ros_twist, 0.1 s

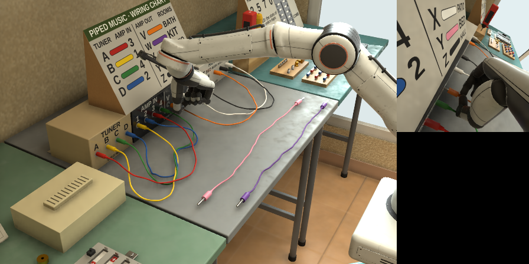R 794 5 46, 18 0 -98, 0 -100 0, 0, tips 23 57 155, 27 76 156, 9 62 101, -14 57 90, -30 56 81. Base. Camera 29 1136 800, 45 -72 -52, -85 -53 0

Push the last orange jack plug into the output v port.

twist: {linear: {x: 0.030, y: -0.001, z: 0.002}, angular: {x: 0.00, y: -0.03, z: -0.01}}
gripper: {position: 0.000}
thumb: {thumb_x: 0.004, thumb_y: 0.017, thumb_z: -0.005}
index: {index_x: 0.000, index_y: 0.000, index_z: 0.000}
middle: {middle_x: 0.000, middle_y: 0.001, middle_z: -0.013}
ring: {ring_x: 0.000, ring_y: 0.000, ring_z: -0.014}
little: {little_x: 0.000, little_y: 0.000, little_z: 0.000}
cmd_vel: {linear: {x: -0.003, y: 0.000}, angular: {z: 0.00}}
